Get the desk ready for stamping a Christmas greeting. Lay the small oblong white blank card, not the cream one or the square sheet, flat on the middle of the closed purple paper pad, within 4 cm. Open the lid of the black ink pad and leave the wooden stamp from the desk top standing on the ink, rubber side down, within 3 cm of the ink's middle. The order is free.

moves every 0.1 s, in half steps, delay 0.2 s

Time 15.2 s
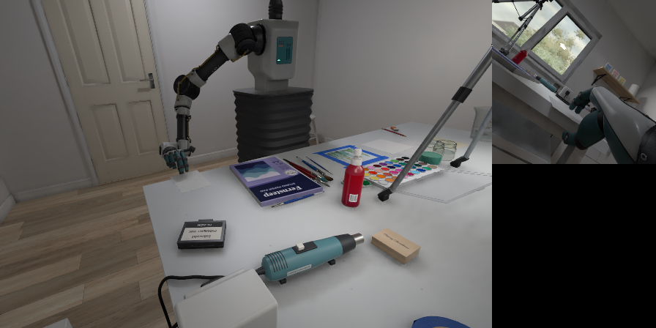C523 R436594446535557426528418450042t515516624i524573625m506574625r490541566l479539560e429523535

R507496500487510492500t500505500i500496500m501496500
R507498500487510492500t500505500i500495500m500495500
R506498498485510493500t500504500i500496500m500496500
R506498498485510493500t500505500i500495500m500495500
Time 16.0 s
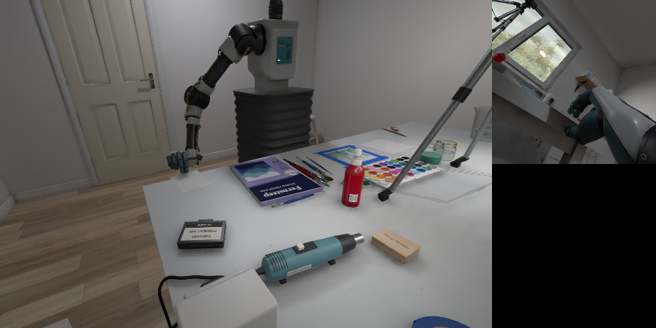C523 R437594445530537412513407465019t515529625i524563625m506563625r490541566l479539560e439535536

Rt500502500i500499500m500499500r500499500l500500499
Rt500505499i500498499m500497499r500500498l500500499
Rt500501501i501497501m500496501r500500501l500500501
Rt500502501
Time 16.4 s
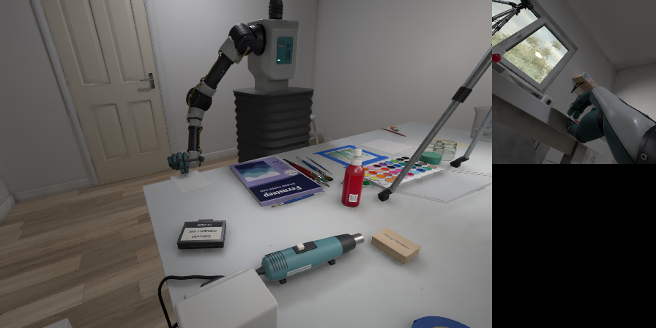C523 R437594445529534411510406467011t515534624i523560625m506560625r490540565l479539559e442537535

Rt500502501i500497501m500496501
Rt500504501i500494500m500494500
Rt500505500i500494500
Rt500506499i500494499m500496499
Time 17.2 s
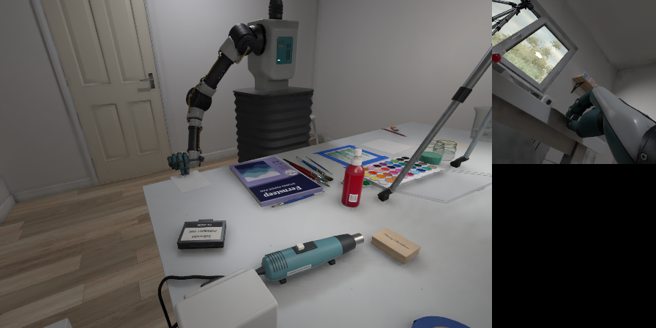C523 R437594445529534411510406467000t515539625i524553625m507553626r490540566l478539559e442537535

Rr500500497
Ri499496499m500495498r500500497l501500498
Rl500500498
R502498499r500500497l500500498
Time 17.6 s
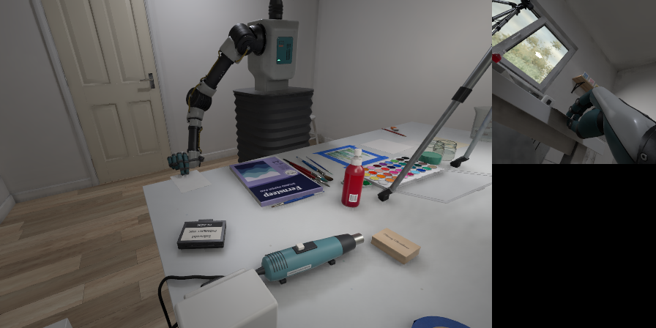C523 R437594445529534411510406467000t515540624i524552625m506552625r490540562l479539556e442537535

hold
Rt501510497m499494497r500501497l500501498
hold
hold
R501482502r499501498l500501498
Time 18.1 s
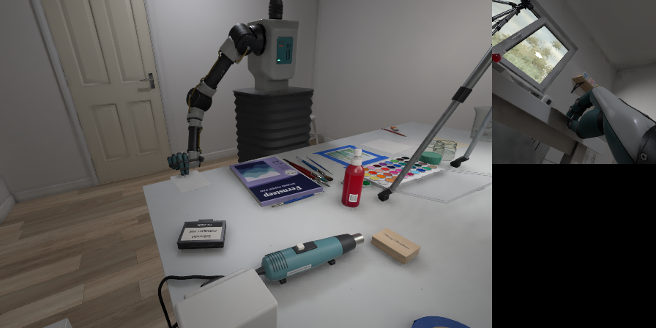C523 R437594445529534411510406467000t515540624i523552625m506552625r490541559l479540553e442538535

R500462503
R500438500
R502420496
R511404485r500502499l500501500
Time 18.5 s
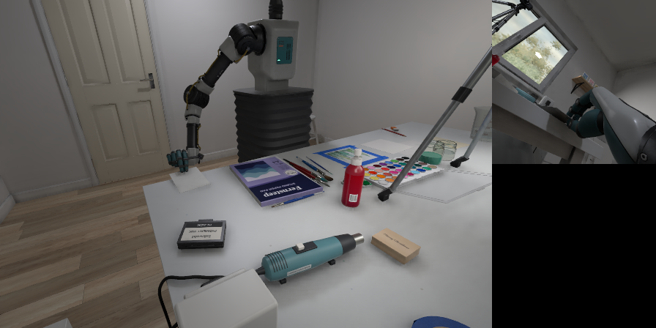C523 R436590445529534411510406467000t515540624i523552625m506552625r490542556l478541551e439534537

R526400477
R558418474
R586446479
R606476487500500500500
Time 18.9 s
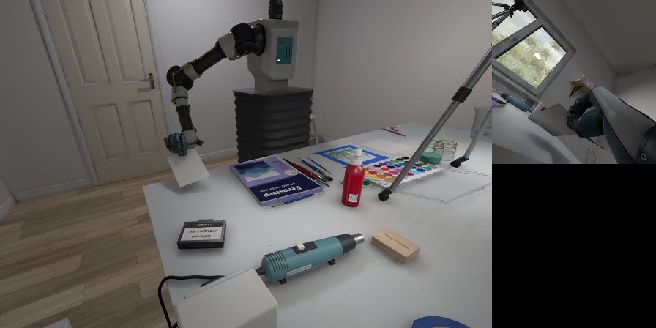C523 R439572442529535411511406467000t515541624i523553625m506552625r490543556l478542551e423513534

R613498494
R615504497501500502500
R618500498
R620494497503500500500
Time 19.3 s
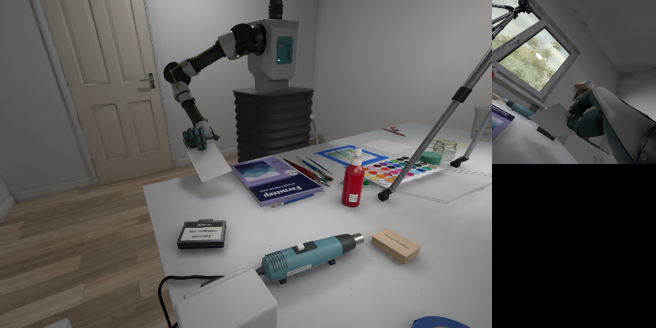C523 R460568440528535411511406466000t515541624i523553625m506552625r490543556l478542551e421509532

R620492497
R618488498503498500500
R616484499504498502500
R612484500506498501500
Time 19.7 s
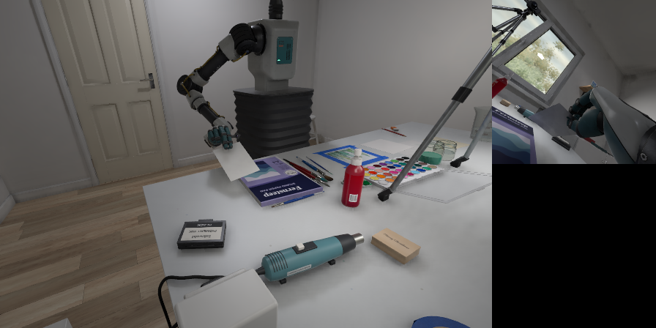C523 R483568439527536411511407465000t515541624i523553625m506552625r490543556l478542551e431523543

R602486499506498501500
R580488500506498501500
R554492501
R529496499
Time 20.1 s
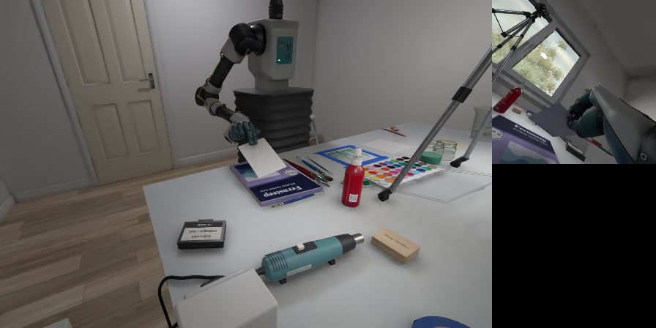C523 R504565439527539412511408463000t515541624i523553625m506552625r490543556l478542551e448537554

Rt500509497i499495498m500496498
hold
hold
hold
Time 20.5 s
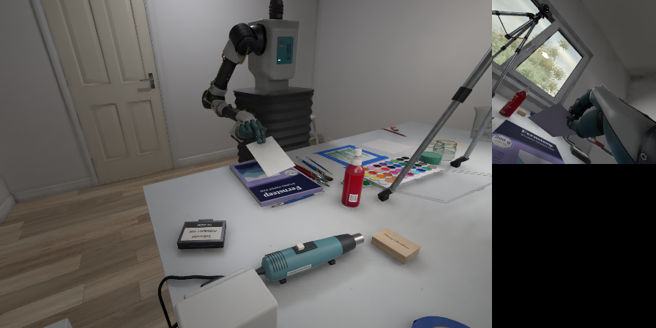C523 R509564439528540413512408462000t515541624i524552625m506552625r490543556l478542551e456541557

hold
R503502500
hold
hold
hold
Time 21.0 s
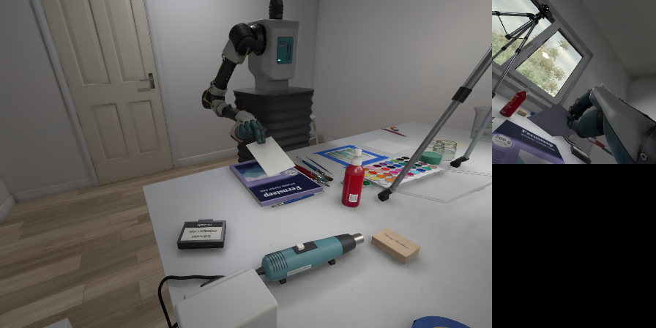C523 R509564439528540413512408462000t515541624i524552625m506552625r490543556l478542551e456541557

R503512500504500502500
R502528503510500503500
R501544504512500504500
R502550506513500505500
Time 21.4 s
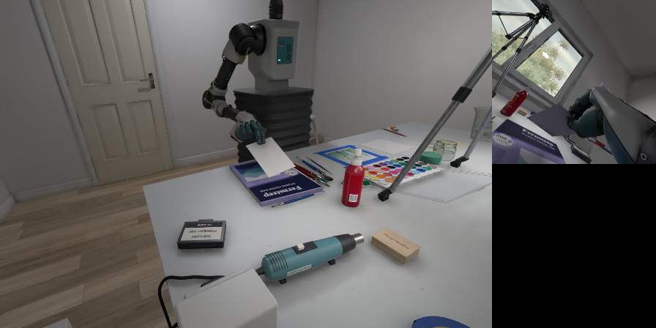C523 R509565440528541413512409461000t515541624i524552625m506552625r490543556l478542551e456541557

R502552506513500505500
R502546506513500505500
R499540506513500505500
R499536506515500504500
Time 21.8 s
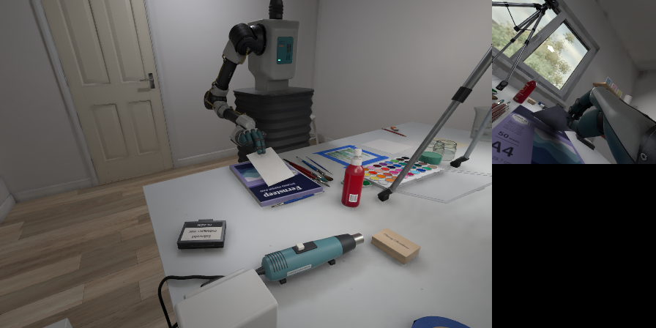C523 R509575441526549417515413453000t515541624i524552625m506552625r490543556l478542551e458542558

R499534506515500504500
R501528504513500505500t500508497i499497499m500496498
R501514502511498505500t500503499i500499500m500498500
R503502498512498504500t500500499i500501500m500501500
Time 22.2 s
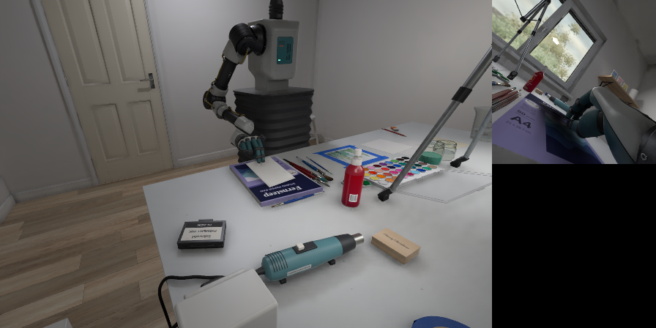C523 R508583442525557422517418445000t515540624i524552625m506553625r490543556l478542551e456542557

R503494498511500502500t500499500i500503500m500503500
R503492498510500503500t500502499i500501499m500500499
R500492503510500503500t500500499i500502500m500502500
R496492505510498503500t500496500i500507500m500506500r500499501l500500501
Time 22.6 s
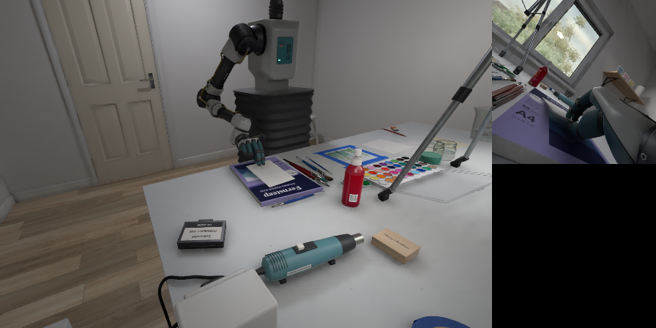C523 R508585442524563426519423439003t515536625i524553625m506554625r490543556l478542551e449539552

R492494513510500503500t500489500i500514500m500513500r500498504l501498503
R490494517510500503500t501493500i500508500m500508500r500499503l500499503
R489492520508500504500t501492500i500509500m500509500r500498507l501498505
R489492520507500503500m500504500r500499505l500500503
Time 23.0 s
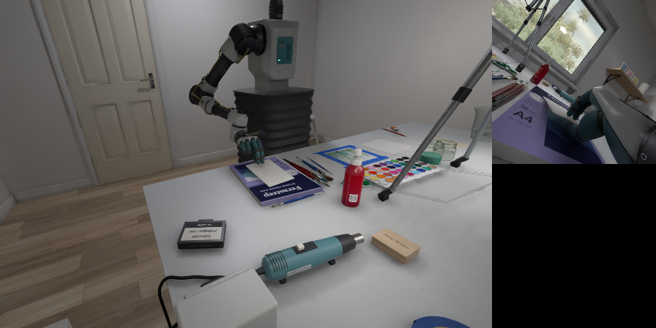C523 R507584444523568430521427435013t514533624i524560625m507561625r490542557l478542552e442534547

R494494512504500502500t500497500r500500504l500500503
Rr500500502l500500502
Rr500500502
hold
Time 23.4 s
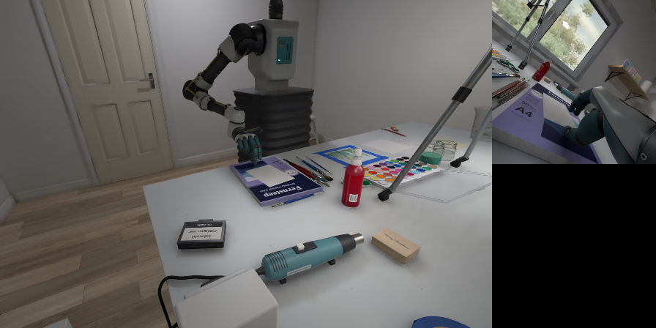C523 R504584447521572434522430432029t515525624i524569625m507569625r490541563l478540557e436529545

Rr500500502l501500501
hold
Rl501499501
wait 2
R501482502496500498500t500498500i500501500m500501500
R500464500492500496500t500496500i500503500m500504500
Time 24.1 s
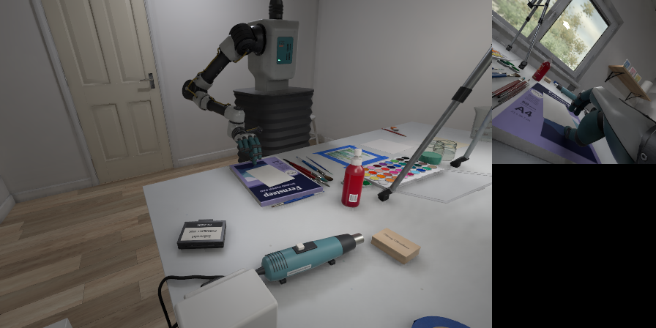C523 R504584447521572434522430432029t515525624i524569625m507569625r490541566l479539559e436529545

R492448489488504494500
R483444468486508490500
R470460436488514486500
R461482410494518485500
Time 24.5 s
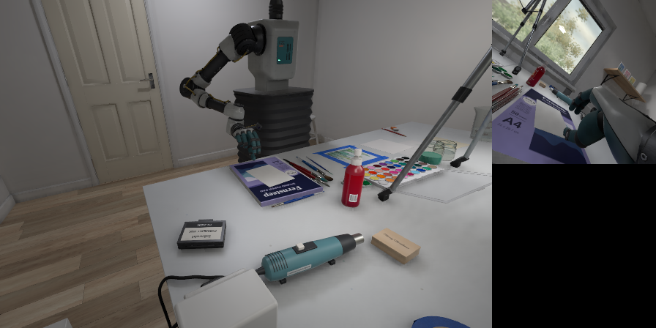C523 R503576446522567429518426435036t515522624i524572625m507572625r490541566l479539559e433526544

R454498396499522484500
R449502396499524484500
R449504399501524484500
R449504399501524484500
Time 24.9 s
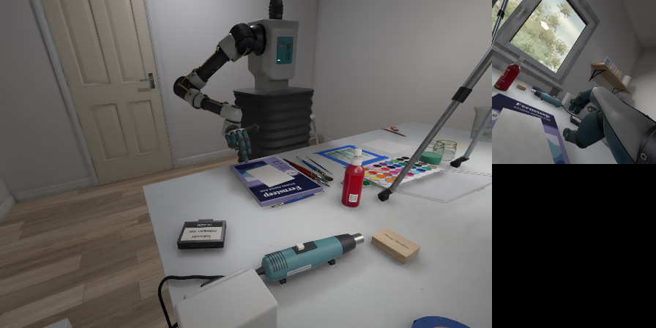C523 R495573428521562424502422437036t515521624i524572625m507573625r490541566l479539559e430525530

R452502397503524483500
R452500397503524483500
R455496397503522483500
R455494397503522483500
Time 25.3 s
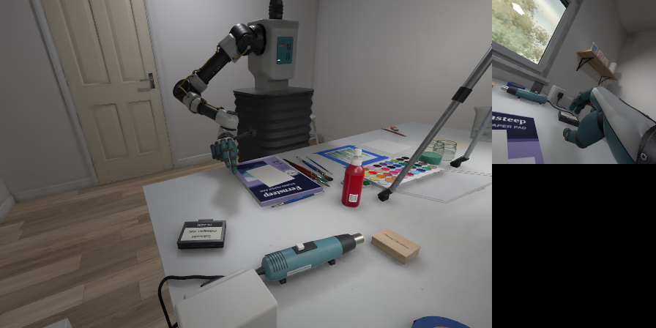C523 R484574408516560422483424438036t515521624i524572625m507573625r490541566l479539559e433528517

R453498398503524483500
R453506401501526484500
R455520407502526486500
R463528419502526486500
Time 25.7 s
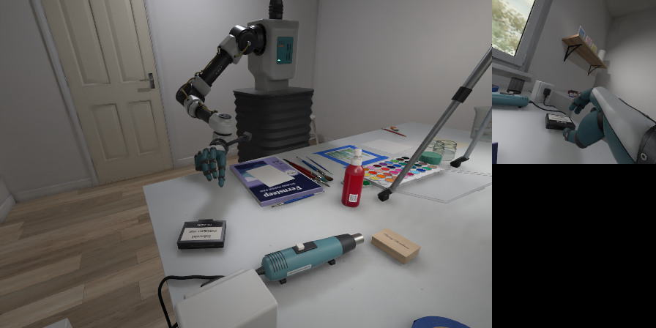C523 R474574387510560421464428440036t515521624i524572625m507573625r490541566l479539559e438531506

R476530441502520489500
R488526462503514493500
R496514483
hold
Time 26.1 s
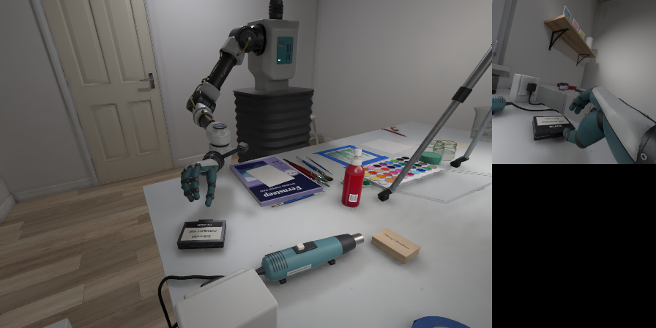C523 R466580372504560420449433446036t515521624i524572625m507573625r490541566l479539559e451538496

R501498502500500500500
hold
hold
R500506497
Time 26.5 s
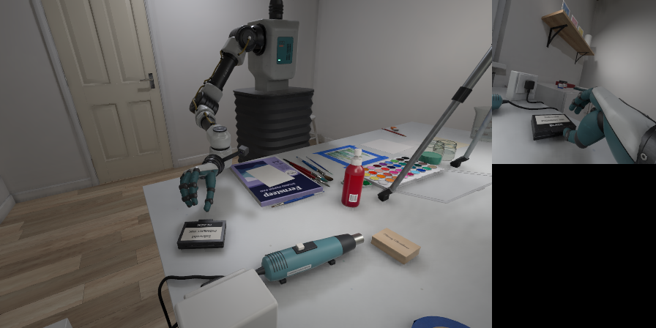C523 R466581370503561421448433447036t515521624i524572625m507573625r490541566l479539559e454540494

R501516492
R501526487
R501526484
R501518484
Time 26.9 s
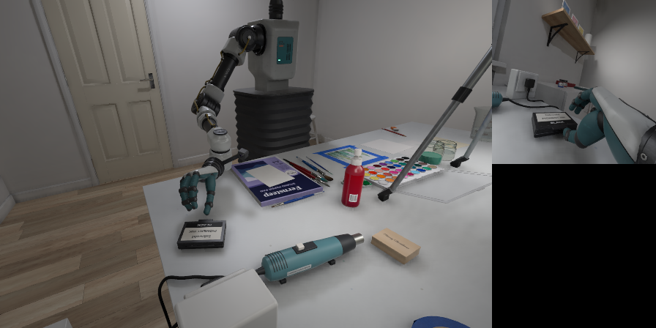C523 R466584369503561421448433447036t515521624i524572625m507573625r490541566l479539559e456541493

R503506483
R501498484
R501498487
R499498488
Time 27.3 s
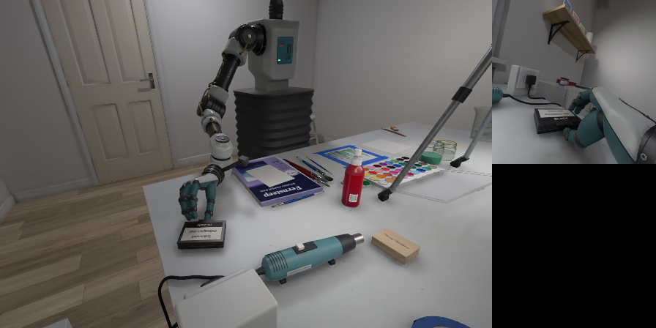C523 R466587365503561421448433447036t515522624i524572625m507573625r490541566l479539559e462542490

R500496493
R502490496t499498500
R502484499
R500474500
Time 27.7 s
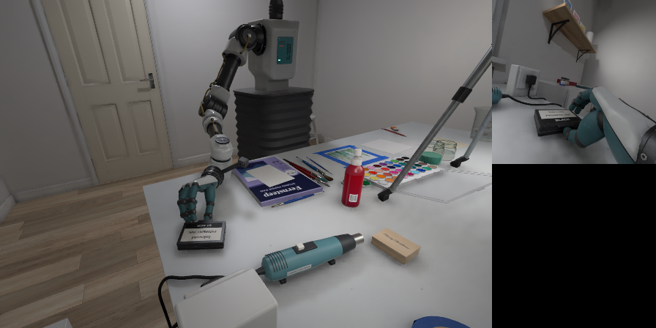C523 R466588363503561421448433447035t516523624i524572625m507573625r490541566l479539559e464542487

R500466500
R501456494502500499500
R501448487
R501446480504502499500
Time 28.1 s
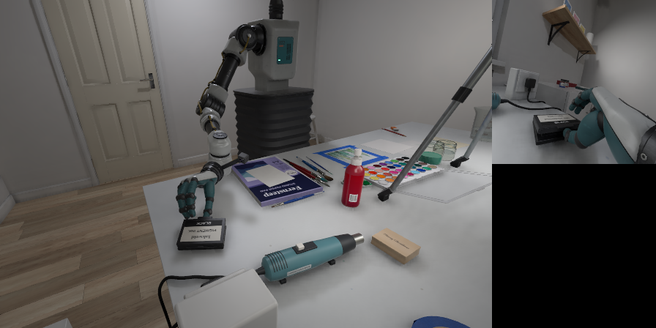C523 R466583362503561421448433447037t515520624i524572625m507573625r490541566l479539559e462541487

R500450473506502498500
R501454467506502498500
R501460463504502499500
R501464460504504499500
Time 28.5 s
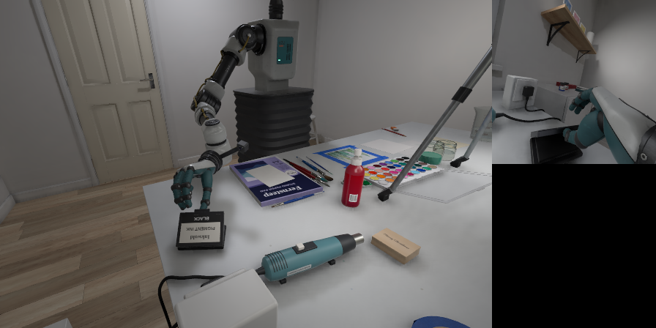C523 R466574358502564423447436445037t515520624i524572625m507573625r490541566l479539559e458537484

R501468456506504498500
R499476454506502498500
R501482453506502501500
R501488456504502499500
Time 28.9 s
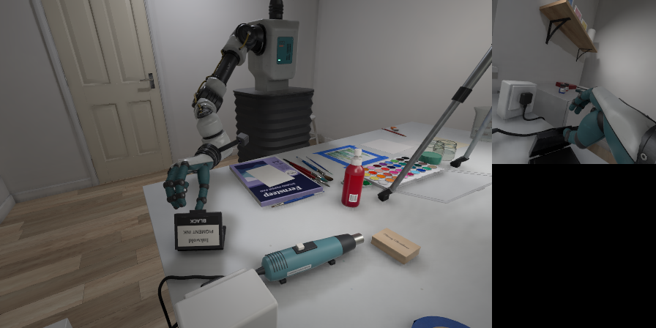C523 R466568349501567425445438444037t515520624i524572625m507573625r490541566l479539559e461533477

R501492460504502499500
R499496464504502499500
R500498468
R500500473502502499500
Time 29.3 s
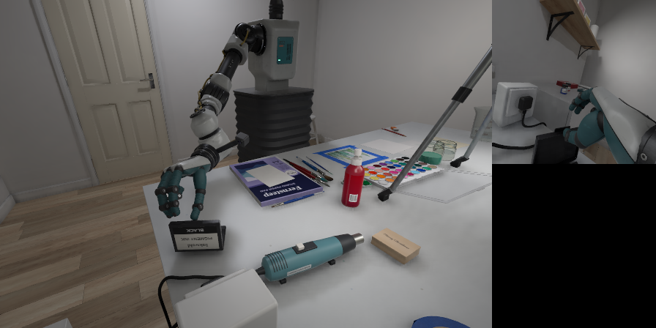C523 R465567339501569428444441442037t515521624i524572625m507573625r490541566l479539559e468528468

R501500480503502500500
R503498490
hold
R501494504
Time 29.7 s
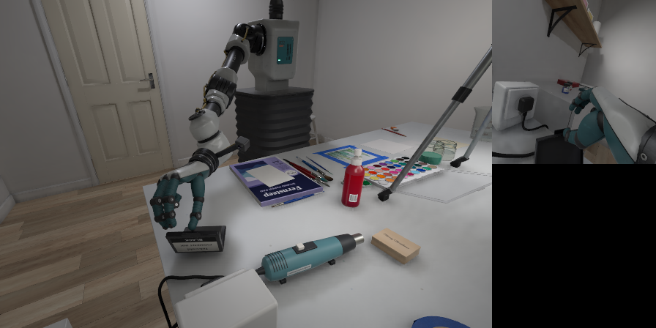C523 R465568334500571429443442442037t515521624i524572625m507573625r490541566l479539559e476522460

hold
hold
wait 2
R500486510
R500476514
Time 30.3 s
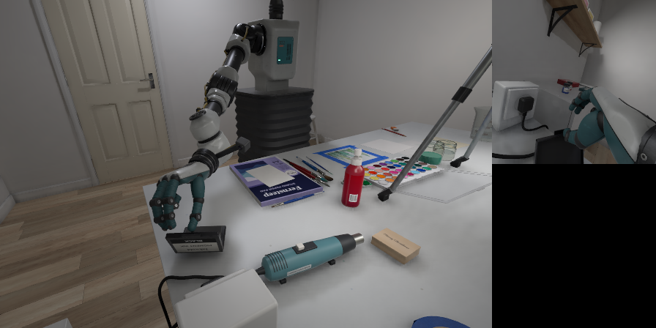C523 R465568333500571429443442442037t515521624i524572625m507573625r490541566l479539559e478521458

R499462520
R502454523
R500460522
R501470516
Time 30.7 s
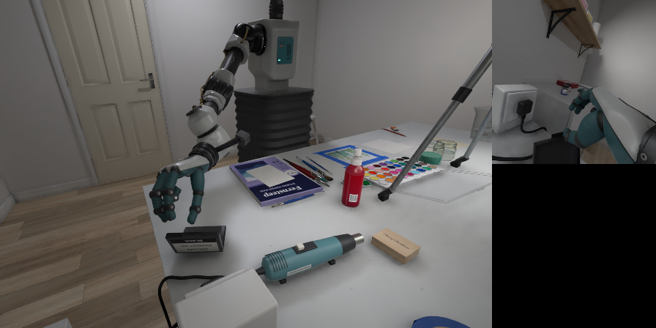C523 R465564336500571429443442442037t515521624i524572625m507573625r490541566l479539559e473524462

R502482510
hold
hold
hold
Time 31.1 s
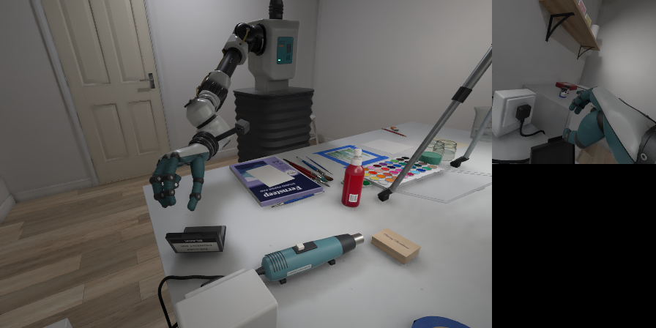C523 R466559338500571429443442442037t515521624i524572625m507573625r490541566l479539559e467525466

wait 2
R499494506
R497492507
hold
R501494504
hold
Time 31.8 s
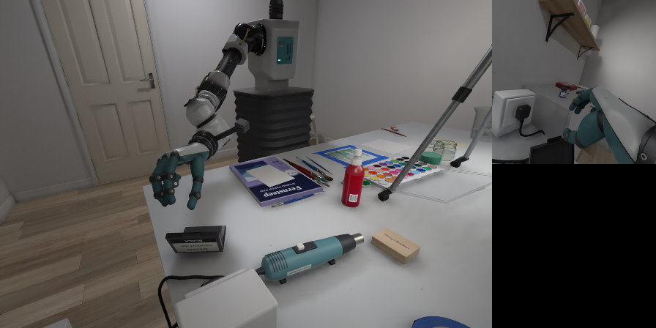C523 R465559339500571429443442442037t515521624i524572625m507573625r490541566l479539559e467526466

R502496503
hold
R503492500499498498500
R508486497494496499500
R516478491490496500500
R527470486487492499500
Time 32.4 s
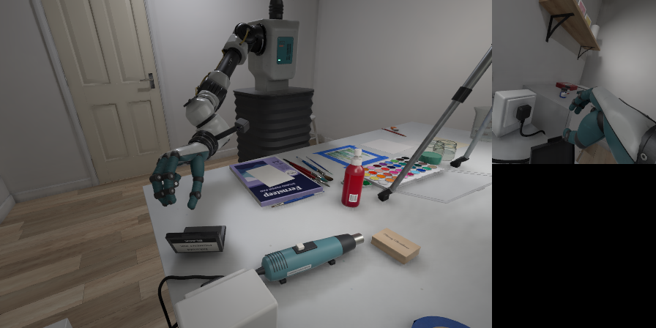C523 R466558338501571429443442442037t515521624i524572625m507573625r490541566l479539559e466526466

R535462480482488498500
R543454475479484498500
R555448474476482497500
R565440474476478497500
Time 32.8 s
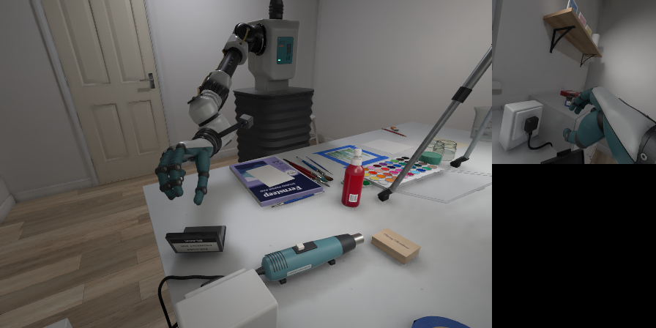C523 R471553334506563422447436444037t515521624i524572625m507573625r490541566l479539559e469525465

R577440478476472497500
R586438479479466498500
R598440483481462497500
R604440488484460499500
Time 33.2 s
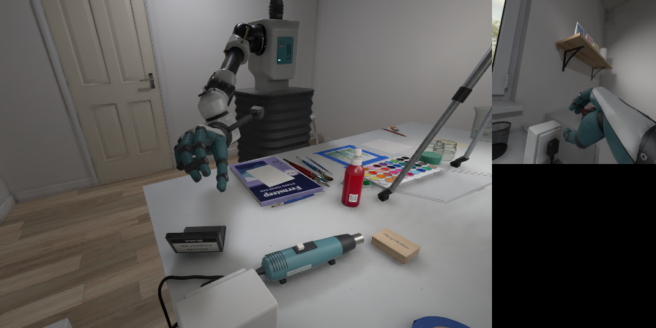C523 R485542328521550416455429447037t515521624i524572625m507573625r490541566l479539559e475524462

R611444495489458498500e546480478
R612448502493456500500e546478478
R612456510501454502500e544476479
R609464516506456505500
